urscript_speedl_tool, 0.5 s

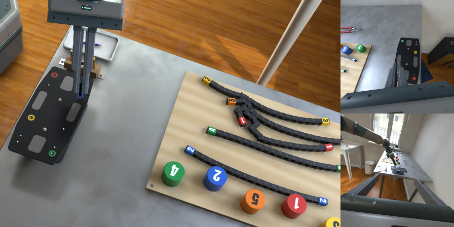R -465 596 703, 87 30 -40, -38 -12 -92, 128. L -25 757 528, 1 82 -57, -100 1 -1, 4. Camera 839, 16 83 53, 98 -19 0

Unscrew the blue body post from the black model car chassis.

speedl(in_tool([0.000, 0.000, 0.000, 0.00, 0.00, 0.00]), a=5) # right
rq_move(0) # right
speedl(in_tool([0.002, 0.000, -0.001, 0.43, 0.00, -0.60]), a=5) # left
rq_move(254) # left
